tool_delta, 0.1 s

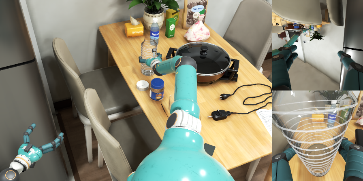R 74 1090 1456, -21 34 92, 98 1 22, 83, tips 0 -52 145, 12 48 147, -12 49 147. L -363 962 782, 34 6 94, -93 -12 35, 111, tips 0 65 146, 12 -63 147, -12 -63 147. Camera 1955, 0 68 73, 100 0 0

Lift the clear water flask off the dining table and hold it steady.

R529498487500501500485t500529497i500476498m500476498 L460492494502501496515t500508500i500491500m500491500
